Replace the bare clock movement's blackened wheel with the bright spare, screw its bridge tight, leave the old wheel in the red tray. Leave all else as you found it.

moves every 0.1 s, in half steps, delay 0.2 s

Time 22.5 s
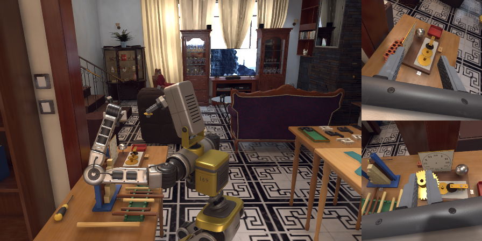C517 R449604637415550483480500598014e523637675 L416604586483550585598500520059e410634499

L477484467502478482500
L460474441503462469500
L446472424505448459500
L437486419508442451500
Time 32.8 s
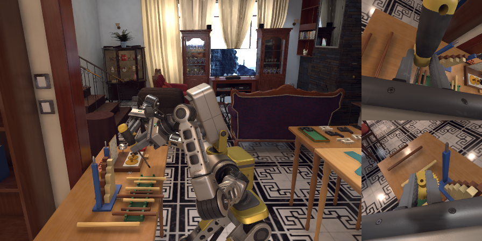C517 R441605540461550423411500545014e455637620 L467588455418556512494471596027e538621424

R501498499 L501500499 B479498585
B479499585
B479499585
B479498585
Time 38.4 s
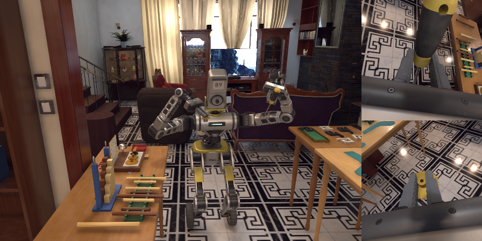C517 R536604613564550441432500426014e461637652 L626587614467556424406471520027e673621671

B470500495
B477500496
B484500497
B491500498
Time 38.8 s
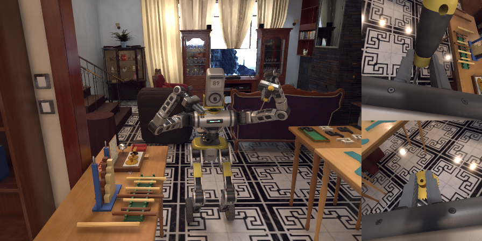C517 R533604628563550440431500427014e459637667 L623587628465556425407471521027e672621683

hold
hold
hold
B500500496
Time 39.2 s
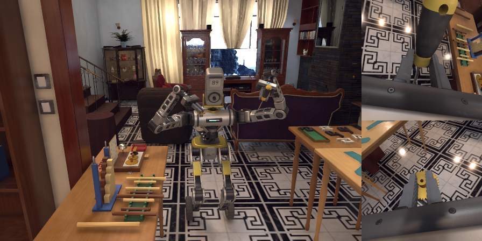C517 R533604632563550440431500428014e459637670 L622587631465556425407471522027e671621685

B502500488
B504500477
L499500499 B507500467
R497500500 B509500458
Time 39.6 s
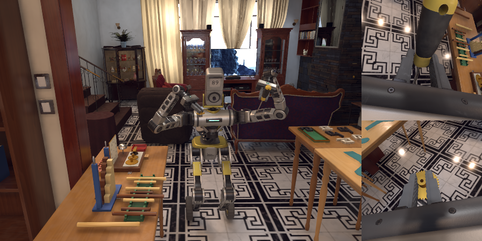C517 R530604632561550439429500430014e456637673 L620587629463556426407471524027e669621680

R497500500 L499500499 B511499450
B512499443
L497500500 B514499436
B515499430
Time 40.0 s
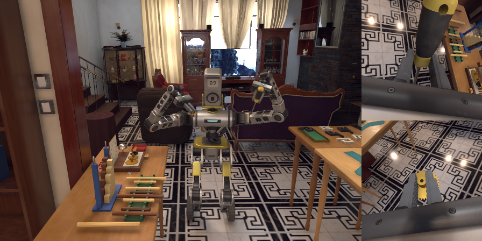C517 R515604633552550431420500440014e447637685 L603587617453556432412471537027e658621660

R499500501 B516499426
B516499423
B517499422
B517499422
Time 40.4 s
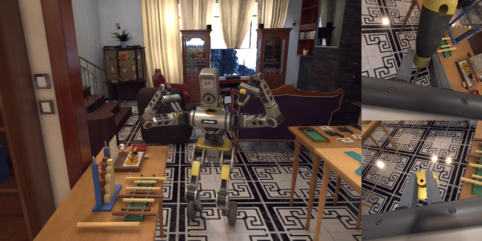C517 R492604639536550421409500459014e436637705 L574588604440556444422471555027e637621633

B516499423
L499498501 B516499425
B515499429
B514499434
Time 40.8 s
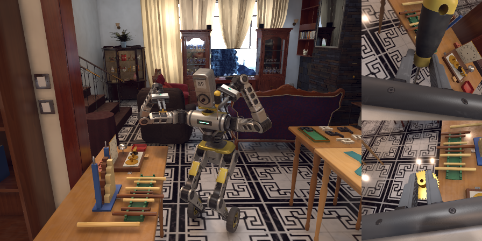C517 R468605651516550415402500482014e430637728 L541588598428556460437471572027e608621611

L503500500 B513499440
B512499447
B510499455
R501498499 L503498500 B507500464
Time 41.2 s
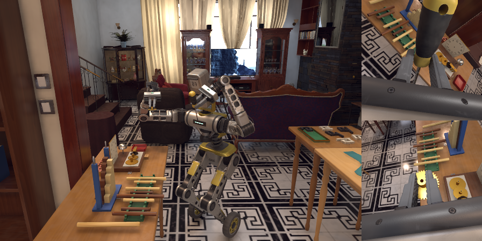C517 R452604665499550413400500501014e430637747 L512588599421556475453471583027e582621598

B505500474
B504500484
R501500499 L503500500
hold
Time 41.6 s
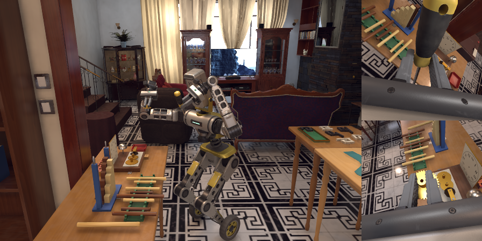C517 R444604673490550414401500511014e431637756 L498587601419556483461471588027e570621594

hold
hold
hold
R503514492500502500500
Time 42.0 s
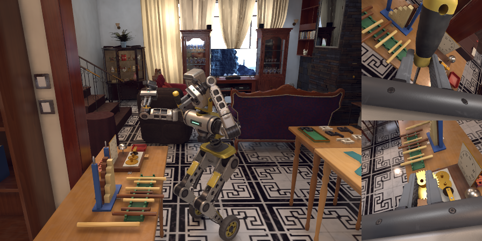C517 R444604673490550414401500512014e430637755 L498587601419556483462471588027e570621594

R508534479500504500500
R511560462503506500500
R514580448504508499500 L500500503500502500500
R515590441503508497500 L494504511499510501500
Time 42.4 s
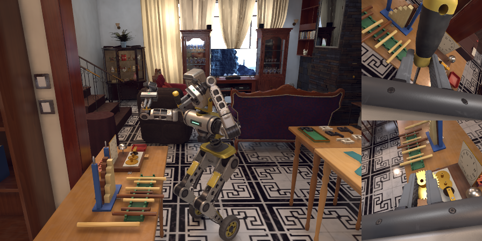C517 R445610670488550414401500514014e430641754 L498587601419556483462471588027e570621594

R517592442501508499500 L485508528496524501500
R517594442503510500500 L475516549494542500500
R517594442504510499500 L468522564492554500500
R515594441504510499500 L465526570490560501500
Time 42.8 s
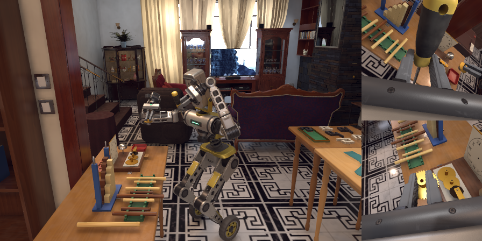C517 R449630657483552417402500521014e431650749 L495589606417556493474473593027e568624594

R517594442503510500500 L463526574491564503500
R518592441503508500500 L466526574491564503500
R515592441503508500500 L467528573490564501500
R517594442504510499500 L469528571490564501500
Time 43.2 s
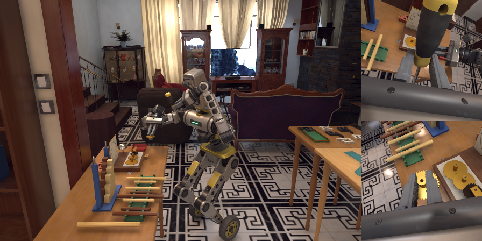C517 R452651644477555420404500528014e433659739 L487595621422556527519480596027e559629594

R515594444504510499500 L472528572490562501500
R511588454501508499500 L473528570490562501500
R506580466500506500500 L472526569490562501500
R500566480 L472526566490560501500
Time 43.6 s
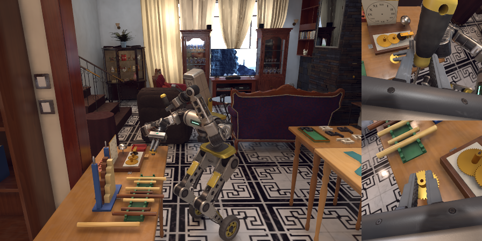C517 R456672631472557423406500534014e439669731 L481601637442558557562487577027e544632598

R500550492 L476526559492556500500e443490536
R499534499 L484518544493542501500e464486526
R497518500 L491510528496526501500e480488517
R500508500 L495504513499512501500e494490506
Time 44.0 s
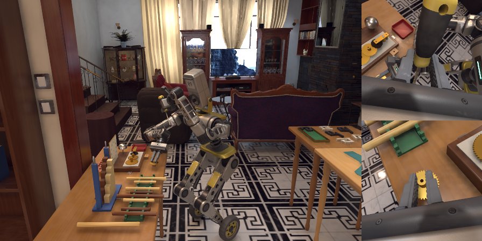C517 R457685627470557423407500536014e441676731 L475607651471563572589491544027e532630605

hold
L501500499
hold
R500500500501500499520
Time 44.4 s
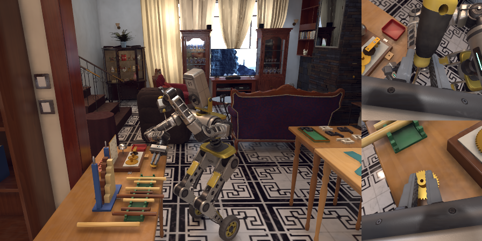C517 R456687627470557423407500536014e442676731 L474607653476563574593492536027e531629606

hold
hold
hold
R501498501
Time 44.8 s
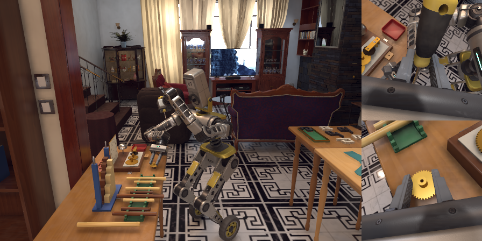C517 R456687627471557424407500536034e442676731 L474608653476563574593492537027e531629605

R501484504
R501464510
R498440524502500493500
R492422541503502483524 L500502500
R480414563506502469500 L497512497499500499500
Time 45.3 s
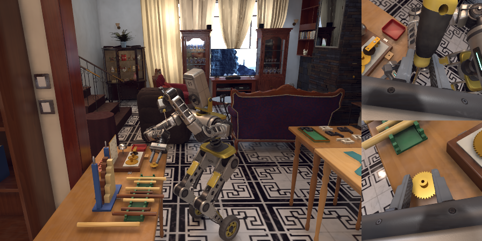C517 R457681629471558424407501536034e440672731 L474608653476563574593492537027e531629605

R467414581508504456500 L497528494496498498500
R463412591510504449500 L495550491493494498500
R467410590511504445500 L493566487490492498500
R477404583511506445500 L492574486490492498500
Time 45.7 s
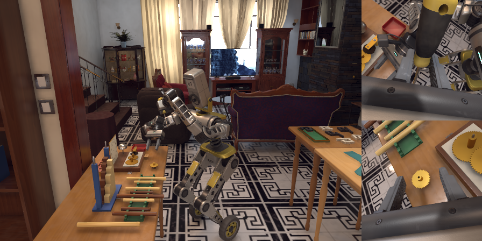C517 R451662644486567427411523539058e434664741 L474612652476565572592492538027e533633604

R491398575512510447500 L490576484490490498500
R511390567517512448500 L493574484490490496500
R526384556518512449500e490404501 L495568486492492497500
R536388540519514454500e497388506 L495550489493494498500
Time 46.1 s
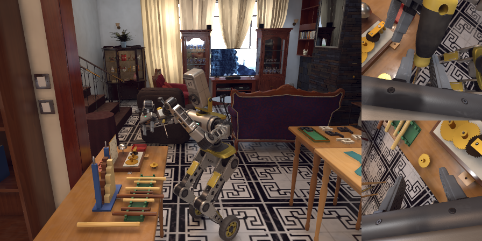C517 R448641662511574434429552547058e431652745 L472629649472571565589494545027e537642600

R542400521522516459500e506396494 L497530494
R544428485525514471500e515410466 L500514497497498500500
R542458454524512482500e521430444
R532482453519508490500e521450452
